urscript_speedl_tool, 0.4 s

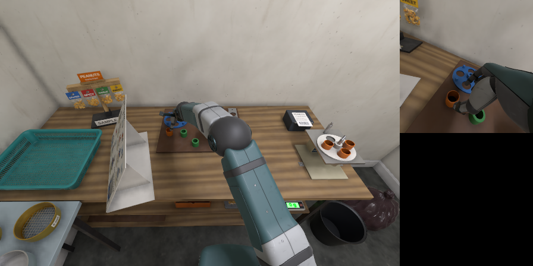R -149 644 684, -37 93 1, 4 1 100, 33, tips 15 14 124, 15 80 126, 6 43 74. Base. Camera 729, 0 72 69, 100 0 0

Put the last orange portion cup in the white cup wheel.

speedl(in_tool([0.003, 0.000, 0.005, 0.00, 0.00, 0.00]), a=5)
rq_move(167)
set_thumb([0.000, 0.000, 0.000])
set_index([0.000, 0.000, 0.000])
set_middle([0.000, 0.000, 0.000])
set_base([0.000, 0.000, 0.000])
